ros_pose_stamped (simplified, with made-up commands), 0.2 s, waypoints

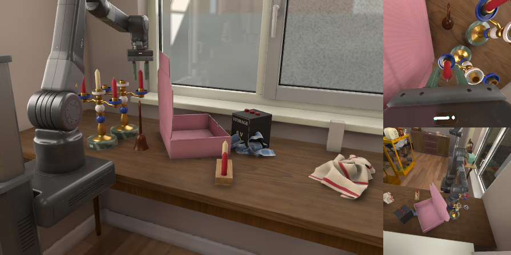R 581 33 1142, 0 0 -100, -60 80 0, 36. Base. Camera -623 -757 1373, 87 39 -31, 41 -91 2
pose: {position: {x: 0.5809, y: 0.0334, z: 1.1419}, orientation: {x: 0.317, y: -0.948, z: 0.000, w: 0.001}}
gripper: {position: 0.0361}
base: {forward: 0.0000, left: 0.0000, turn_left: 0.000}

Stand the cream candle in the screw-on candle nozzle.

pose: {position: {x: 0.5800, y: 0.0313, z: 1.1681}, orientation: {x: 0.317, y: -0.948, z: 0.000, w: 0.001}}
base: {forward: 0.0001, left: -0.0002, turn_left: 0.000}
